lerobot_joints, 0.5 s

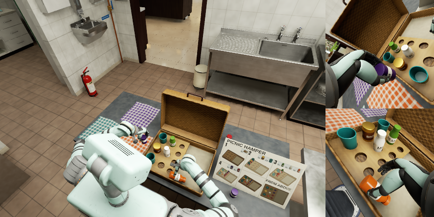R joints 33 34 -51 108 71 -85 77, 367 -49 890, -41 23 -88, 89 32 -33, 56, tips 13 4 105, 18 73 106, 3 73 105. L joints 29 51 -26 129 73 -102 70, 420 195 1033, 0 0 -100, -96 30 0, 29, tips 12 -17 104, 19 -59 105, 4 -60 106. Torso joints 349. Base. Camera -102 -247 1944, 63 34 -70, 44 -90 -5
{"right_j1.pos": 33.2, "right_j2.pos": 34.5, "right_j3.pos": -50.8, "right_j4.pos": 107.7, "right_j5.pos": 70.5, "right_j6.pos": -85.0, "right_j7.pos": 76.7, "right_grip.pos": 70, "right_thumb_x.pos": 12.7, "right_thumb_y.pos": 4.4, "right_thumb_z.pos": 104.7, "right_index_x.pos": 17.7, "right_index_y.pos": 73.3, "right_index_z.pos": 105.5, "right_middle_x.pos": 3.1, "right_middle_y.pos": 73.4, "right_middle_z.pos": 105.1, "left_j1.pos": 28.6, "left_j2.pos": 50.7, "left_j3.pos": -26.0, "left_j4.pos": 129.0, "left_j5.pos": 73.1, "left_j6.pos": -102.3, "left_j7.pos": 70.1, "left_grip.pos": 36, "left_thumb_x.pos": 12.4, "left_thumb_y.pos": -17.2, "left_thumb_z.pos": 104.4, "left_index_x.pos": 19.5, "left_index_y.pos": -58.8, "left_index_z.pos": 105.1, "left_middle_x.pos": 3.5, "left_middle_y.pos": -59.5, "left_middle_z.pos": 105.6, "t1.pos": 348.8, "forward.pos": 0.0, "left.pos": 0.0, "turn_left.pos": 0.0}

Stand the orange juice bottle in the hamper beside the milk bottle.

{"right_j1.pos": 29.6, "right_j2.pos": 32.3, "right_j3.pos": -52.9, "right_j4.pos": 105.4, "right_j5.pos": 64.6, "right_j6.pos": -80.9, "right_j7.pos": 74.6, "right_grip.pos": 70, "right_thumb_x.pos": 12.8, "right_thumb_y.pos": 4.4, "right_thumb_z.pos": 104.7, "right_index_x.pos": 17.7, "right_index_y.pos": 73.5, "right_index_z.pos": 105.5, "right_middle_x.pos": 3.1, "right_middle_y.pos": 73.6, "right_middle_z.pos": 105.2, "left_j1.pos": 28.7, "left_j2.pos": 50.7, "left_j3.pos": -26.0, "left_j4.pos": 129.0, "left_j5.pos": 73.1, "left_j6.pos": -102.4, "left_j7.pos": 70.1, "left_grip.pos": 18, "left_thumb_x.pos": 16.5, "left_thumb_y.pos": -50.2, "left_thumb_z.pos": 91.4, "left_index_x.pos": 17.2, "left_index_y.pos": -38.4, "left_index_z.pos": 98.3, "left_middle_x.pos": 4.3, "left_middle_y.pos": -47.4, "left_middle_z.pos": 100.9, "t1.pos": 348.8, "forward.pos": 0.0, "left.pos": -0.2, "turn_left.pos": 0.0}
